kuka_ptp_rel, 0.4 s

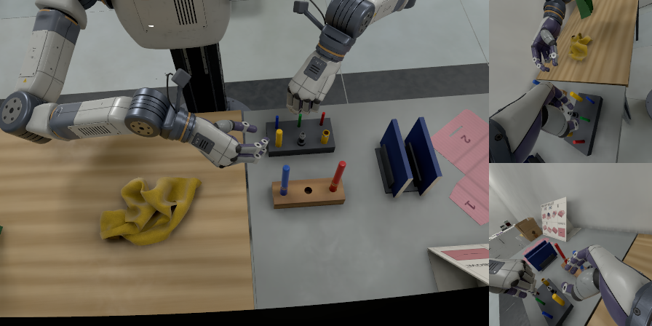R joints 73 18 -67 101 -106 45 -108, 482 183 166, -39 75 -53, 89 46 0, 24, tips 15 27 124, 24 66 125, 6 66 125, -10 40 66, -22 39 59. L joints 0 79 22 134 99 -76 -1, 378 290 121, 0 0 -100, -71 70 0, 10, tips 15 -29 124, 15 -65 125, 6 -44 74, -10 -40 66, -21 -39 60. Torso joints 620. Base. Camera 901 167 868, -46 -1 -89, 5 100 -4

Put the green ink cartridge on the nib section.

R: PTP_REL {A1 -0.07, A2 -0.02, A3 -0.08, A4 -0.05, A5 -0.06, A6 -0.10, A7 -0.04}
R: GRIP(24.4)
L: PTP_REL {A1 -0.90, A2 -1.27, A3 -0.14, A4 0.38, A5 -1.44, A6 -0.08, A7 -0.28}
L: GRIP(11.7)
SET_torso({t1 1.0})
